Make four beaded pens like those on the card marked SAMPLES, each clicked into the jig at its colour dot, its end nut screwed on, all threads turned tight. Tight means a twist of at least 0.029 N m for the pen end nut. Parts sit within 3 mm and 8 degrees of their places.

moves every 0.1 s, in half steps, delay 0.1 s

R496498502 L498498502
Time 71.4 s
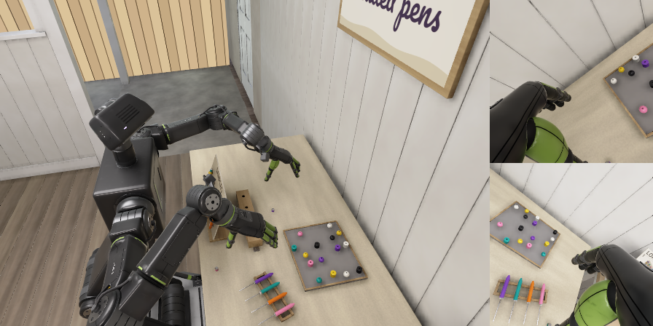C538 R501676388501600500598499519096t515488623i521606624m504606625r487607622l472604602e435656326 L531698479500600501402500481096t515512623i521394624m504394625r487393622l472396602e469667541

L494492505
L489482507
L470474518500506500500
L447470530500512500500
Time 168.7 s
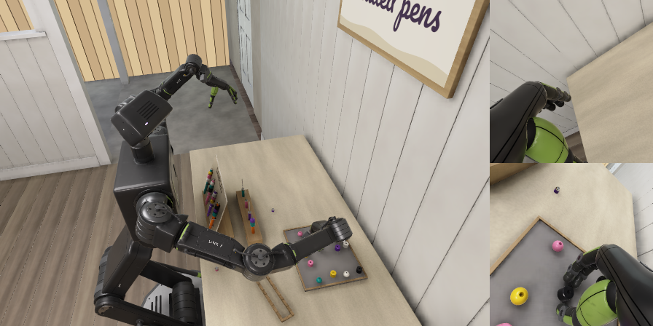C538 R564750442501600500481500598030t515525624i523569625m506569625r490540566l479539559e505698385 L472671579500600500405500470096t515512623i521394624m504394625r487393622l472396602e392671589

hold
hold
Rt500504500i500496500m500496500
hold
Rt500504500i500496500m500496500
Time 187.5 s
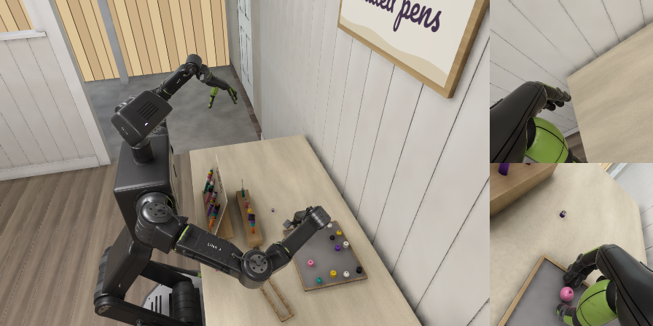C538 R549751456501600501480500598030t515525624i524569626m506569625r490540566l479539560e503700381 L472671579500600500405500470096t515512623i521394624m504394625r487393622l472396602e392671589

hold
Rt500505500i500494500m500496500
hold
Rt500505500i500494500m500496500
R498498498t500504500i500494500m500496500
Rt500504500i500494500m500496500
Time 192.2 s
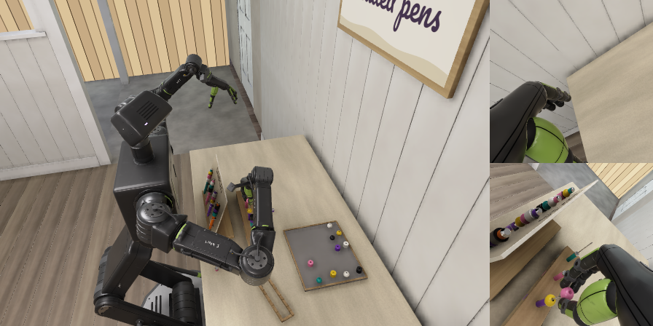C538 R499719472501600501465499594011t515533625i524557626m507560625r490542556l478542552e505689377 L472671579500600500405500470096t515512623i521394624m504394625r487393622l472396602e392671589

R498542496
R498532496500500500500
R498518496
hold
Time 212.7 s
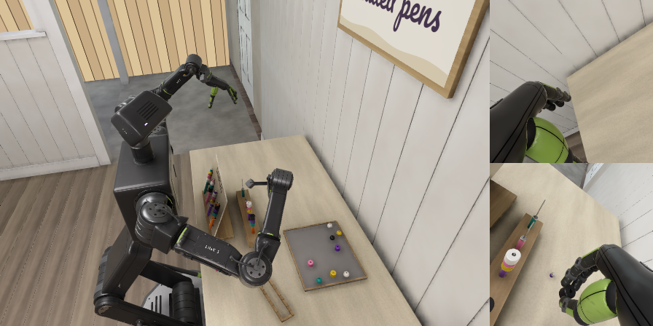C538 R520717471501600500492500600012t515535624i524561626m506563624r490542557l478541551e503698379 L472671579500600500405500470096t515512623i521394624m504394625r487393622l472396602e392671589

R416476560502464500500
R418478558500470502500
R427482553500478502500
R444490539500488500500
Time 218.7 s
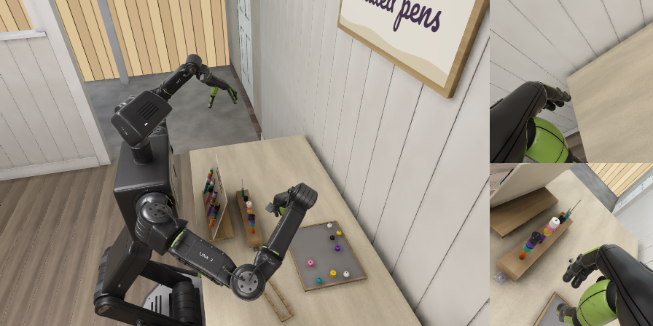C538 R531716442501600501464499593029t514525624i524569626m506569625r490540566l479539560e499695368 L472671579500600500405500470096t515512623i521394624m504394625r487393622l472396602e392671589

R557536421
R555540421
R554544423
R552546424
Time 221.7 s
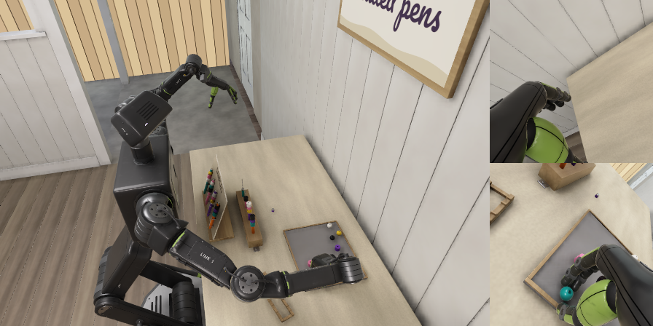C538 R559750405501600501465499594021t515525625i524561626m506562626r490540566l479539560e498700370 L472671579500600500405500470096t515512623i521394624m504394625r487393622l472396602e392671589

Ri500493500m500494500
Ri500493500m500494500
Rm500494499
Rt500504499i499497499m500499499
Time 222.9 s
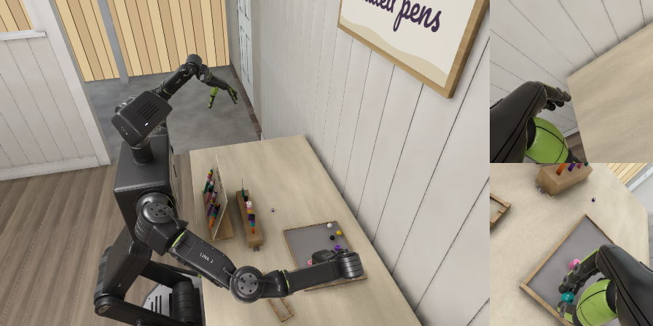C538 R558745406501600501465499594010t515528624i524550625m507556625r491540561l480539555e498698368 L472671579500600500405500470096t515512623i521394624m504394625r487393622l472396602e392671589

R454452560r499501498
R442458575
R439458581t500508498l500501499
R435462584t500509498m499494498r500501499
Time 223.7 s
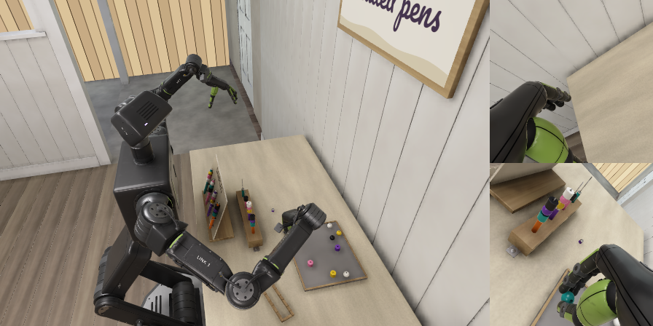C538 R534728438502600501465500594010t515528624i523550625m506556626r490541557l478541552e495699364 L472671579500600500405500470096t515512623i521394624m504394625r487393622l472396602e392671589

R435466584t500506499m500495498r500501500l500500501
R435468584i500499500r500500501
R435470584
R435468584r500500501l501499501e525502558
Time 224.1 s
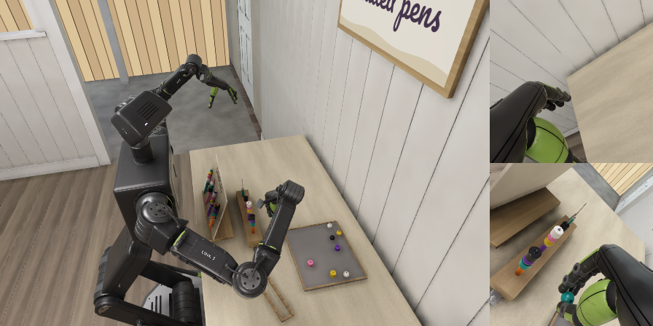C538 R520721457501600500464500593011t515528625i524550625m506556626r490542557l478542552e500698371 L472671579500600500405500470096t515512623i521394624m504394625r487393622l472396602e392671589

R435468584
R435470586
R437472584
R442476573
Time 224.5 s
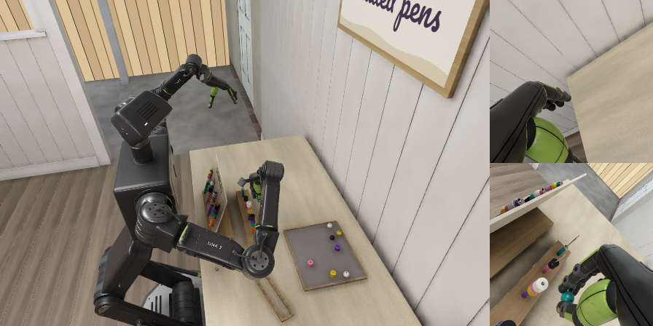C538 R506715476501600500464500593011t515528625i524550625m506556626r490542558l479541553e505698385 L472672579500600500405500470096t515512623i521394624m504394625r487393622l472396602e392671589

R451482562
R465490542
R479496525
R489500509
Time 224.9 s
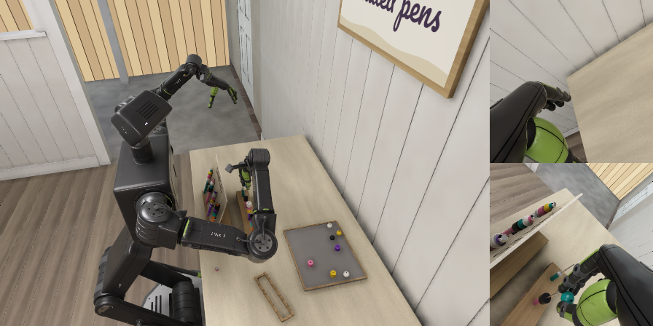C538 R496712488501600500464500593011t515528625i524550625m506556626r490542558l479541553e508696398 L472672579500600500405500470096t515512623i521394624m504394625r487393622l472396602e392671589

hold
hold
hold
R498496498498500496500
R496496498495500494500
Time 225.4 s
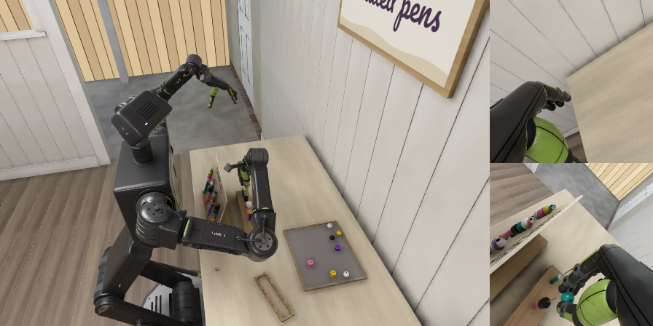C538 R496712489501600500464500593011t515528625i524550625m506556626r490542558l479541553e508695399 L472671579500600500405500470096t515512623i521394624m504394625r487393622l472396602e392671589

R494496501493500491500
R492496501488500485500
R490498503484500480500
R490504503481500476500
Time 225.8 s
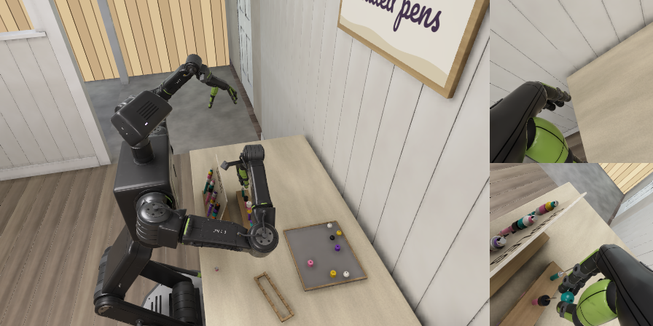C538 R495712489508600495464508593011t515528625i524550625m506556626r490542558l479541553e509692402 L472671579500600500405500470096t515512623i521394624m504394625r487393622l472396602e392671589

R492506503481500474500e505474540
R492506501481500476500e498500551
R494504501482500480500e492522555
R494504501486500483500t499507498m500494497e490526549
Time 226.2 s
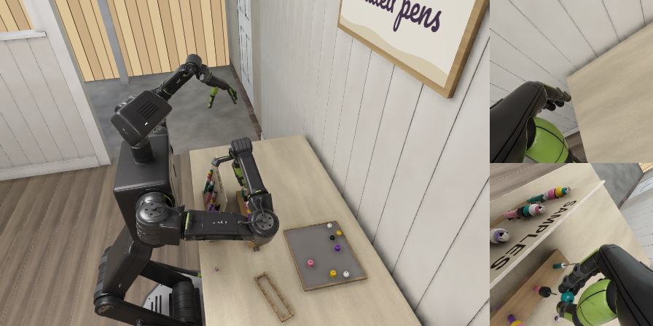C538 R494713490525595481468527591011t515528625i524550625m506556626r490542558l479541553e510688411 L472671579500600500405500470096t515512623i521394624m504394625r487393622l472396602e392671589

R496504500490500487500e492514535
R498502498495498491500
hold
R498498496
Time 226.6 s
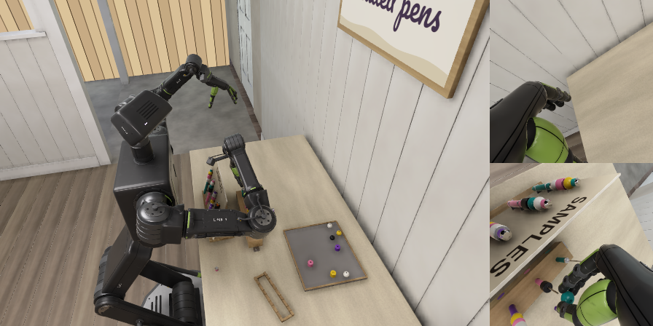C538 R494714490534590473471537588010t515528624i524550625m507555626r490542558l479541553e508692417 L472671579500600500405500470096t515512623i521394624m504394625r487393622l472396602e392671589

hold
hold
R498512498498502500500
R500524496
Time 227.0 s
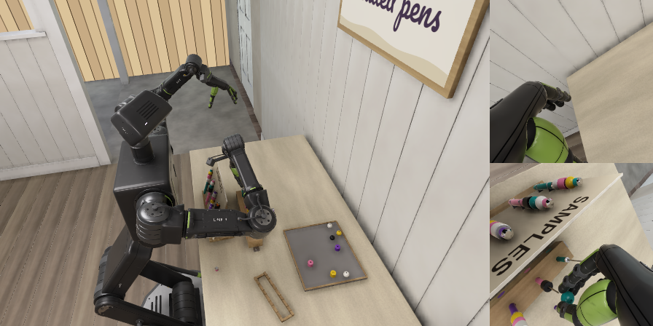C538 R494714490535590473471538588010t515528624i524550625m507555626r490542558l479541553e508691417 L472671579500600500405500470096t515512623i521394624m504394625r487393622l472396602e392671589

R500524496
R500516498
R498508498
hold
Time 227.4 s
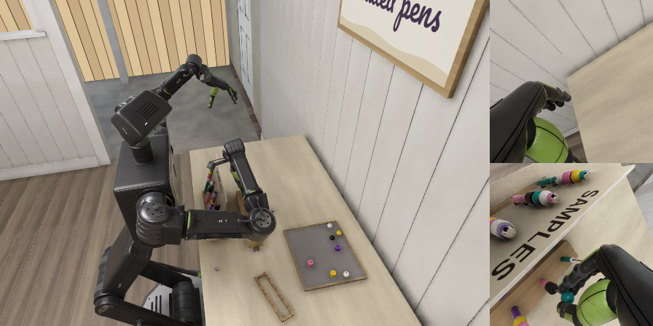C538 R494719490535590472471538588010t515528624i524550625m507555626r490542558l479541553e508694417 L472671579500600500405500470096t515512623i521394624m504394625r487393622l472396602e392671589

hold
hold
R500502496507500509500
R502508496514500517500
R501512494516500520500
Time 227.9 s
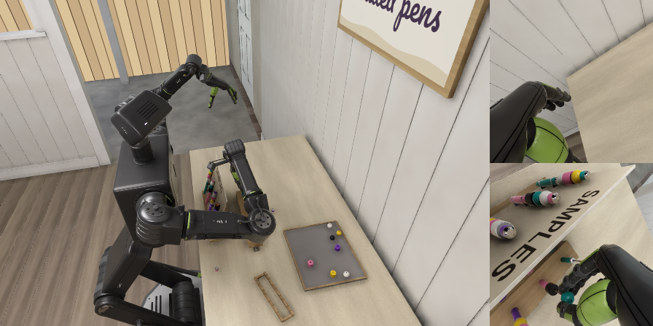C538 R494720490532591474470536588010t515528624i524550625m507555626r490542558l479541553e507695415 L472672579500600500405500470096t515512623i521394624m504394625r487393622l472396602e392671589

R501512494516500518500
R502512496516500518500e487540475
R502514496516500518500m499494497
R502514496516500518500
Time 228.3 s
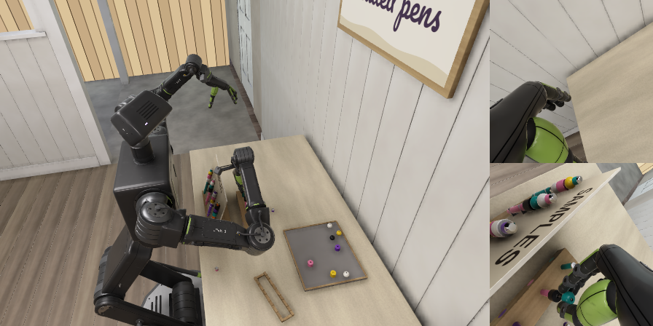C538 R494723490519597485466521592010t515528624i524550625m507556626r490542558l479541553e506703409 L472671579500600500405500470096t515512623i521394624m504394625r487393622l472396602e392671589

R502512496516500518500
R502512496516500518500t501508498i499497498
R502512496514500517500
R502508496509500511500i499499499r500500499l500501499
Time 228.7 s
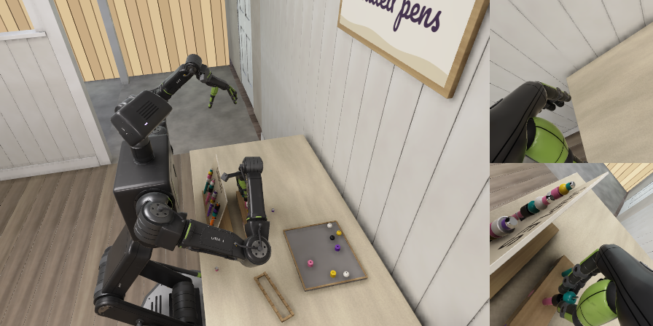C538 R494726490505600497464505593009t515528624i524549625m506555625r490542558l479541553e502710403 L472671579500600500405500470096t515512623i521394624m504394625r487393622l472396602e392671589

R500502498t499506499i500500501
hold
Ri500499500m500495498r500500501l500500501
Rt499504499m500496498r500500501
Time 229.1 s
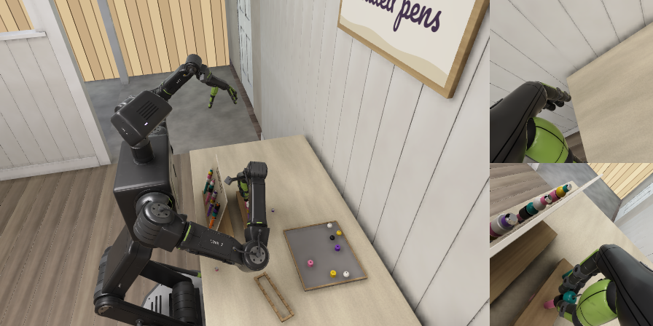C538 R495727490500600501464499593009t516528624i524550626m506555625r490542557l478542552e501713401 L472671579500600500405500470096t515512623i521394624m504394625r487393622l472396602e392671589

Rt500502500i500500499m500499500r499500500l500499500
R498496498t500499500i500502500m500501500r500500499l500500499
Rt500497500i500504501m500503500
Rt500495500i501506501m500505500
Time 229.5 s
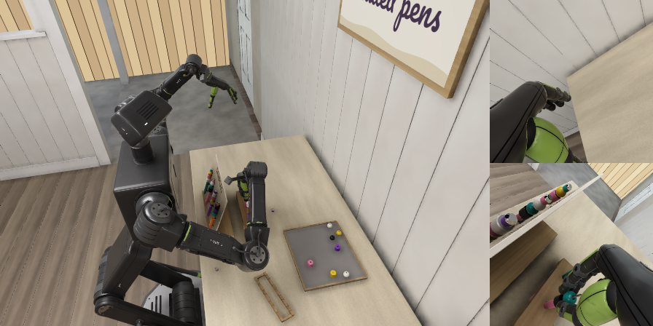C538 R495727490500600500464500593010t516528625i524550625m506556626r490542558l478541552e501713401 L472671579500600500405500470096t515512623i521394624m504394625r487393622l472396602e392671589

Rt500489499i500518500m500515499r500500503l501499503
Rt500494500i500516501m500512500r500499504l500499503
Rt499502500i500510500m500504500
R500490496i500505499m500501500r500497504l501498503
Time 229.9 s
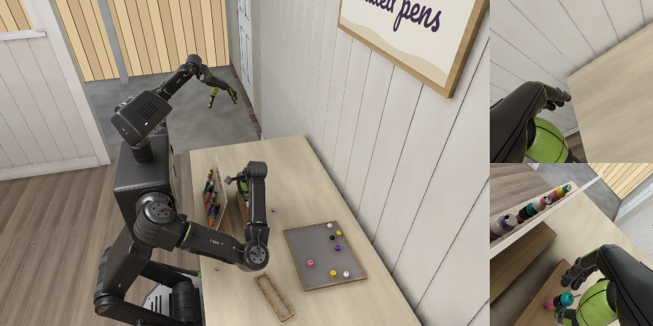C538 R495727490500600501464500593032t516519624i524564626m506568625r490542560l478540554e501713401 L472671579500600500405500470096t515512623i521394624m504394625r487393622l472396602e392671589

R502478496i500502499r500498503l501498503
R504460496t500502500i500502500r500499503l501499503
R506446495
R519452490500502500500r500500502l500500502
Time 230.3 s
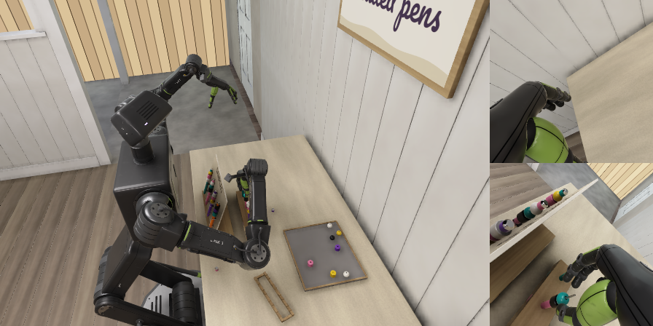C538 R495723490500600501464499593030t515524624i524569625m506569625r490539564l479538557e502710402 L472671579500600500405500470096t515512623i521394624m504394625r487393622l472396602e392671589

R535468486500506500500r500501501
R560488479500516500500r500501501l500500501
R581504473500526500500r500501501
R591514470500532500500
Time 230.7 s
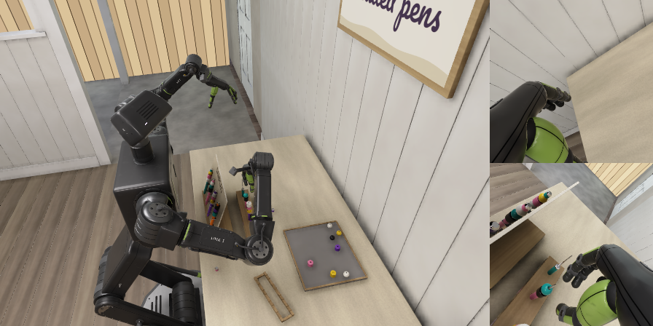C538 R503716487500600501469500595030t515525624i524569626m506569625r490540565l479539559e505705400 L472671579500600500405500470096t515512623i521394624m504394625r487393622l472396602e392671589

R595520469500536500500
R593524471500536498500
R593526471500538498500
R593526469500538498500
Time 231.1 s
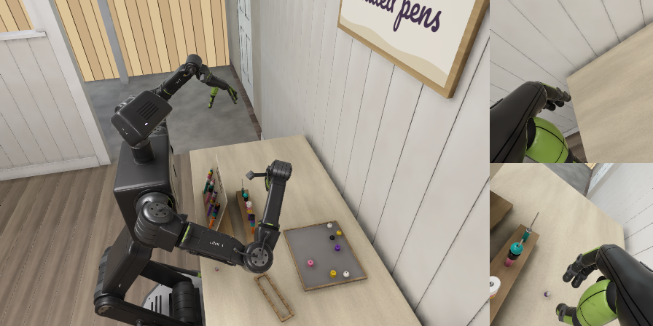C538 R524720481500600501494499600030t515525624i524569626m506569625r490540566l479539559e504705394 L472671579500600500405500470096t515512623i521394624m504394625r487393622l472396602e392671589

R593528469500538498500
R591530472500538498500
R591530472500538498500
R591530472500536498500
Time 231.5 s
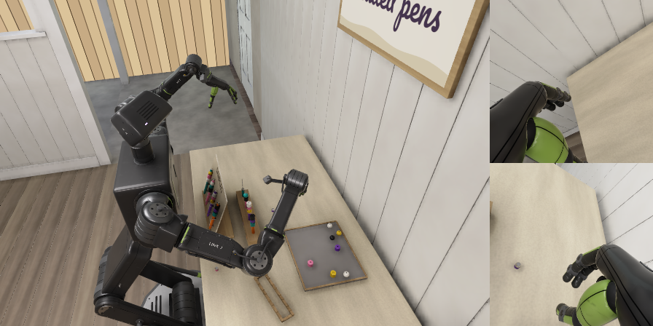C538 R544726476500600500523500597030t515525624i524569626m506569625r490540566l479539559e504705392 L472671579500600500405500470096t515512623i521394624m504394625r487393622l472396602e392671589

R591532472500536498500
R589534472500538498500
R588536474500536498500
R578538477500530498500
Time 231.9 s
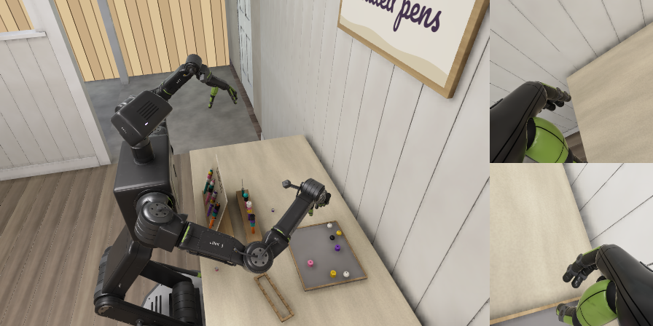C538 R565734470500600500549500587030t515525624i524569626m506569625r490540566l479539559e505704395 L472671579500600500405500470096t515512623i521394624m504394625r487393622l472396602e392671589

R564538481502522498500
R541532487
R519522494500504496500
R506510497
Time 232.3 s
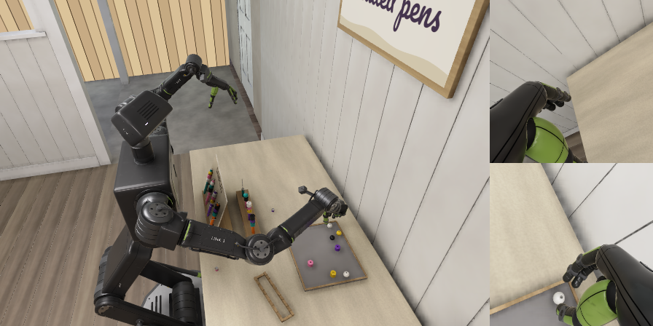C538 R579742466500600501563500578030t515525624i524569626m506569625r490540566l479539559e506703401 L472672579500600500405500470096t515512623i521394624m504394625r487393622l472396602e392671589

hold
hold
hold
R500504498
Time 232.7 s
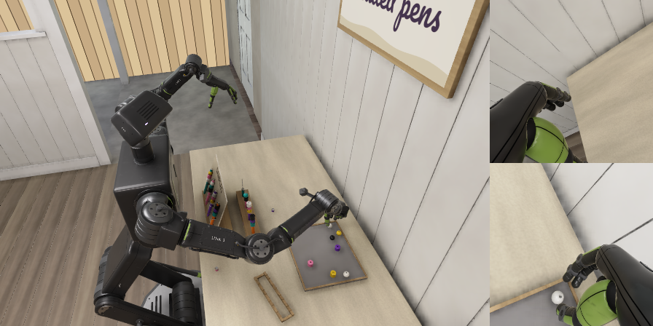C538 R580744466501600500563499577030t515525624i524569626m506569625r490540566l479539559e505704402 L472671579500600500405500470096t515512623i521394624m504394625r487393622l472396602e392671589

R500512498502500502500
R498520498
R498526498
R498524498
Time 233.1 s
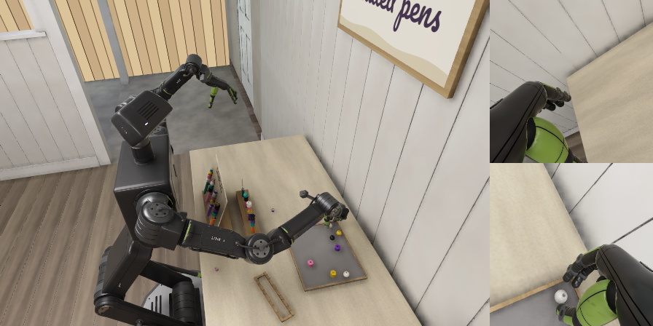C538 R580747466500600501563499577030t515525624i524569626m506569625r490540566l479539559e505705402 L472671579500600500405500470096t515512623i521394624m504394625r487393622l472396602e392671589

R498516498
hold
hold
R498502496
hold
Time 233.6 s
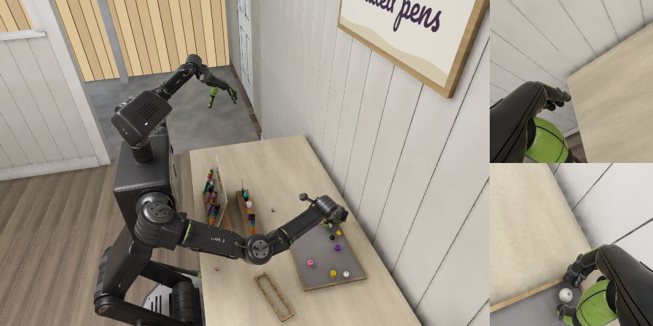C538 R580750466501600501563498577029t515525624i524569625m506569625r490540566l479539559e504706403 L472671579500600500405500470096t515512623i521394624m504394625r487393622l472396602e392671589

Rt500505500i500495500m500495500
hold
Rt500505500i500494500m500495500
Rt500504500i500493500m500495500
Rt500504500i500493500m500495500
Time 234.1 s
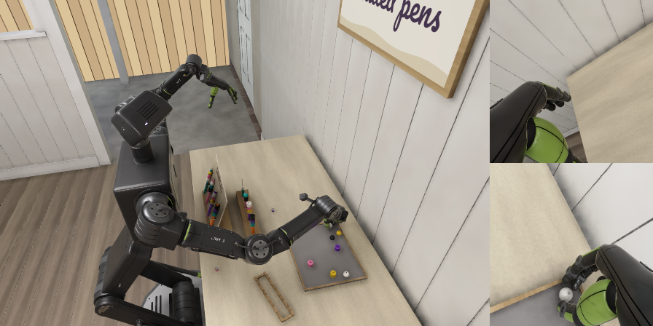C538 R581750466501600502563498577020t515530624i524565626m506564625r490540566l479539559e504706403 L472672579500600500405500470096t515512623i521394624m504394625r487393622l472396602e392671589

Rt500504500i500493499m500495500
Rt500504500i499492499m500495500
Rt500502499i499497499m500499499
Rt501507498i499496499m500498499r500500499l500501499
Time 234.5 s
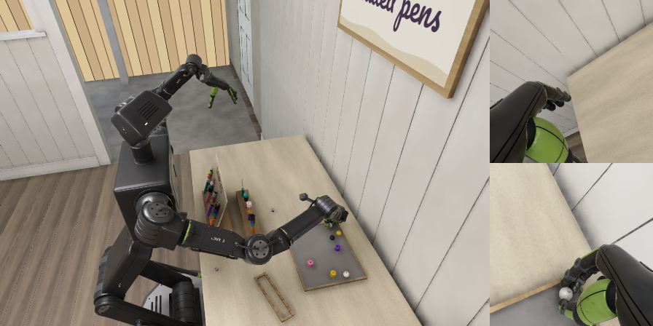C538 R581750466501600502563498577013t515531625i524559626m506559626r490540566l479539559e504706403 L472671579500600500405500470096t515512623i521394624m504394625r487393622l472396602e392671589

Rt501510497i499495498m500498498r500500497l501500497
hold
R498492496i499494498m500496498r500500497l501501497
R496478496m500497499r500500497l501500497
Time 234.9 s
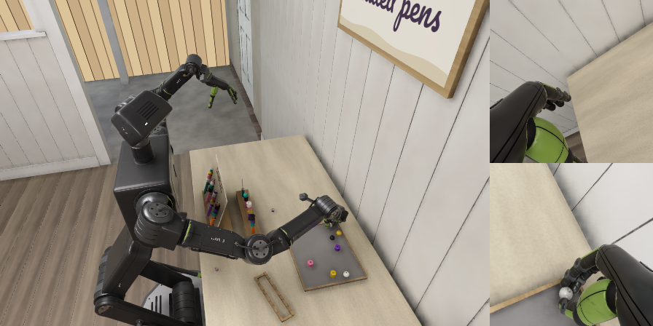C538 R580750466500600501563499577012t515533624i524559626m506559625r491540563l479539557e504706403 L472671579500600500405500470096t515512623i521394624m504394625r487393622l472396602e392671589

R490460499500498500500
R478448502500496498500r499500497l500500498
R453444511500486498500
R428446518500476500500r500500497l500501498
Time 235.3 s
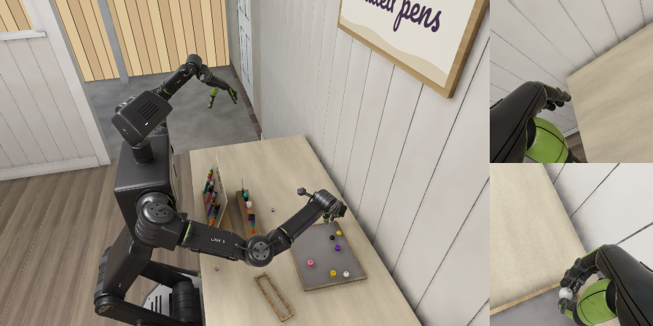C538 R577741467501600501561498579012t515532624i524559626m506559625r490540560l479539554e505705400 L472671579500600500405500470096t515512623i521394624m504394625r487393622l472396602e392671589

R412452522500468502500
R406456525500464502500
R404460525500462502500r500501498l500501499
R404462525500460502500
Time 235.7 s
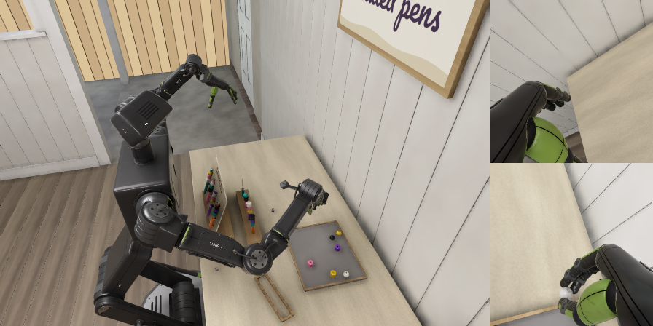C538 R558732472501600501541499591012t515533624i524559626m506559625r491540558l479540552e504706394 L471671579500600500405500470096t515512623i521394624m504394625r487393622l472396602e392671589

R402462525500460502500
R402462525500460502500r499501499l500501499
R402464525500460500500
R402464525500462500500
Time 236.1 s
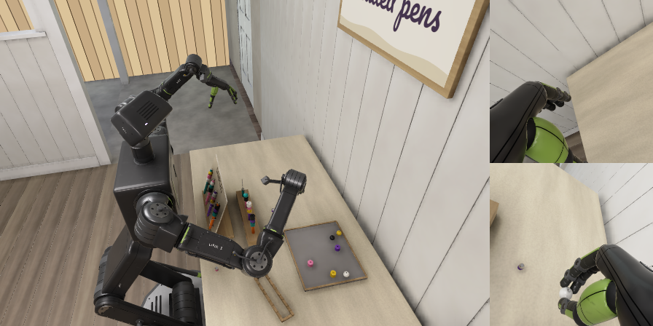C538 R538724477501600501513499599012t515533624i524559626m506559625r490541556l478541551e503706392 L472671579500600500405500470096t515512623i521394624m504394625r487393622l472396602e392671589

R400464525500462502500t501509497r500502500
R400464527500460502500
R400466527500460502500
R404468525500462502500
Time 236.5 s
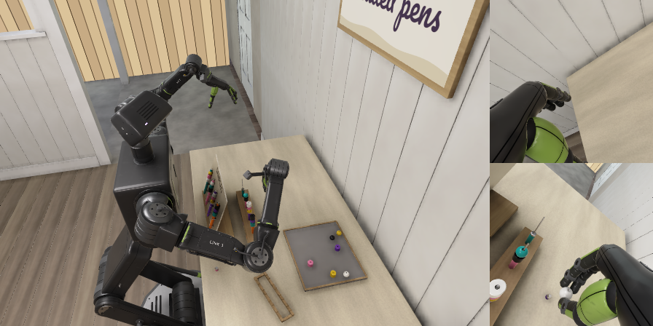C538 R516717483502600501484500599012t515533624i524559626m506559625r490543556l478542551e504705395 L472671579500600500405500470096t515512623i521394624m504394625r487393622l472396602e392671589

R410472522500470500500
R422478519500480500500
R445488512500488502500
R466496506
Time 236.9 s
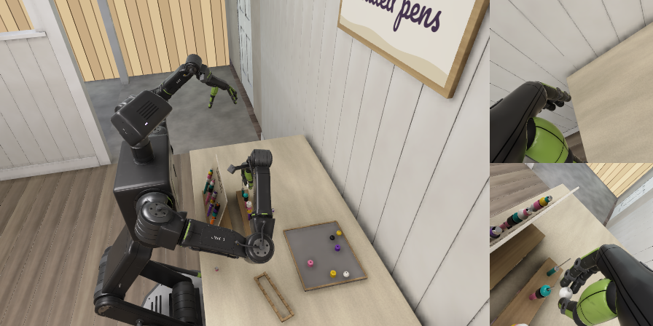C538 R498712488502600501465500594011t515533624i524559626m506559625r490543556l478542551e505704402 L472672579500600500405500470096t515512623i521394624m504394625r487393622l472396602e392671589

R484500502
hold
hold
hold
R500506500
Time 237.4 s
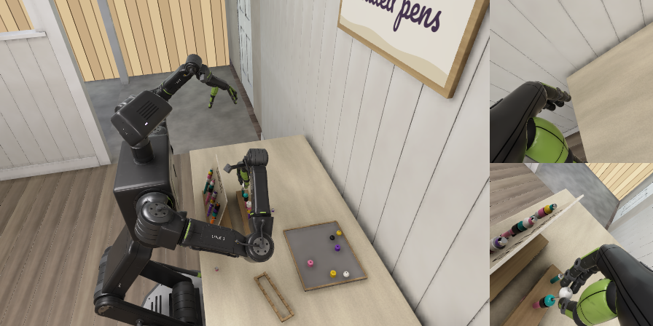C538 R496712489501600501464500593011t515533624i524559626m506559625r490543556l478542551e505704403 L472671579500600500405500470096t515512623i521394624m504394625r487393622l472396602e392671589

R500514502
R498516500
R498516498
R500514496
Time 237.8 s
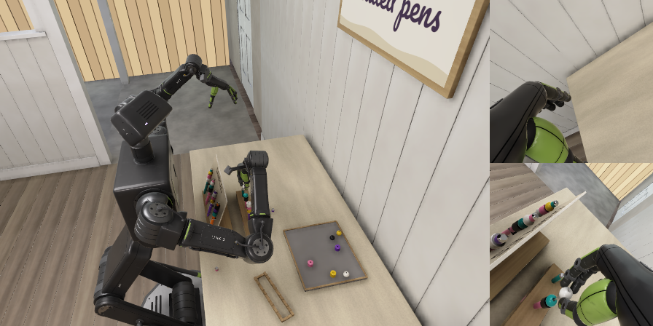C538 R496716489501600501464500593011t515533624i524559626m506559625r490543556l478542551e505706403 L472671579500600500405500470096t515512623i521394624m504394625r487393622l472396602e392671589

R500512496
R498506498
hold
hold
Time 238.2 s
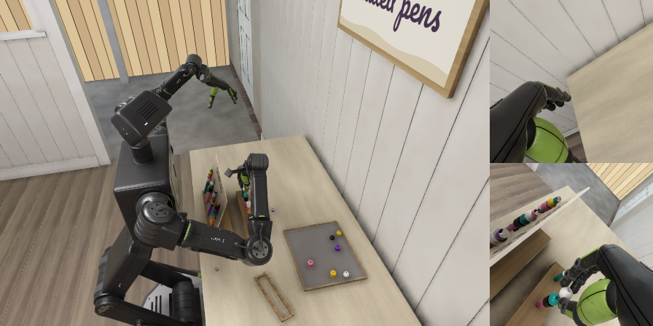C538 R496718489501600501464500593011t515533624i524559626m506559625r490543556l478542551e504707402 L472671579500600500405500470096t515512623i521394624m504394625r487393622l472396602e392671589

hold
R500516496
R502530496
R502524496
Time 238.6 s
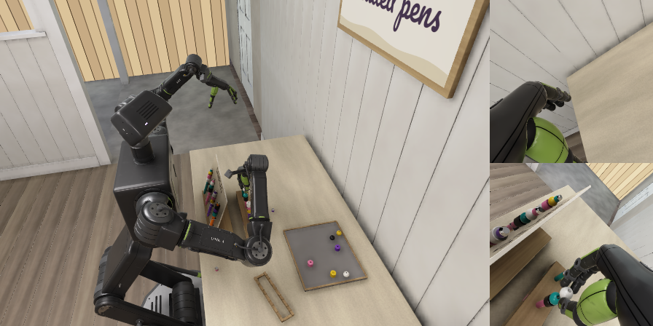C538 R496720489501600501464500593011t515533624i524559626m506559625r490543556l478542551e504708402 L472671579500600500405500470096t515512623i521394624m504394625r487393622l472396602e392671589

hold
hold
hold
Rt500504499i499498499m500499499
Rt500501500i500500501m500499500
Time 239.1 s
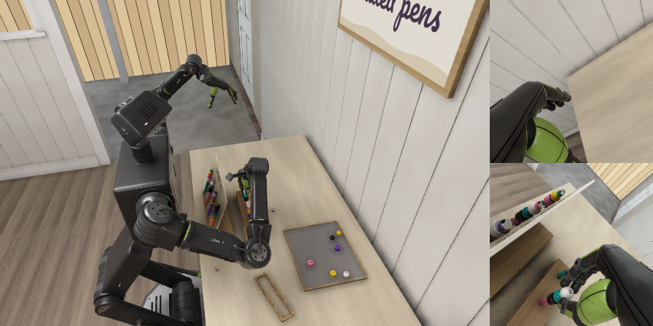C538 R496722489501600501464500593011t516533624i524559626m506559625r490543556l478542551e503709401 L472671579500600500405500470096t515512623i521394624m504394625r487393622l472396602e392671589

Rt500498500i500502500m500502500
Rt500496500i500504500m500504500
R498496498t500492500i500511499m500509500r500499502l500499501
Rt500492500m500509500r500500504l501497503
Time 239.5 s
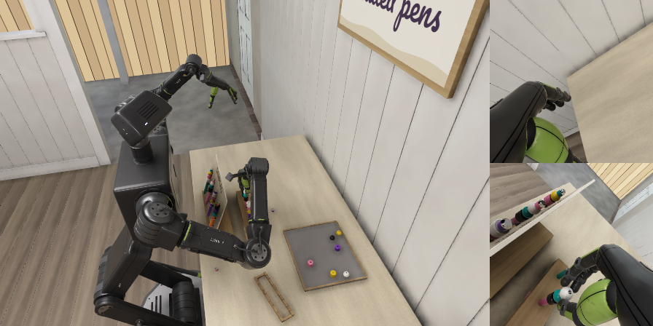C538 R496722489501600501464500593020t516529624i524563626m506563625r490543557l478542551e503709401 L472671579500600500405500470096t515512623i521394624m504394625r487393622l472396602e392671589

Rt500496500i499506500m500506501r500499504l501498505
Ri499501500r500499503l500499504
R498494496r500497504l500500502
R498484496i500499500r500498505l500500503
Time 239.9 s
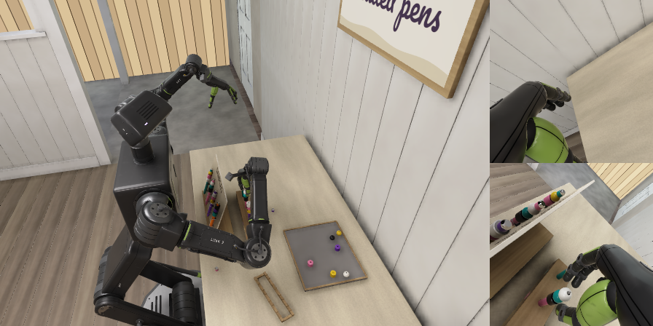C538 R496722489501600501464500593030t516524624i524570626m506569626r490542561l479539555e503709401 L472671579500600500405500470096t515512623i521394624m504394625r487393622l472396602e392671589

R502472496
R507464491l500500503
R522466477500504500500r500500501
R542480459500508500500
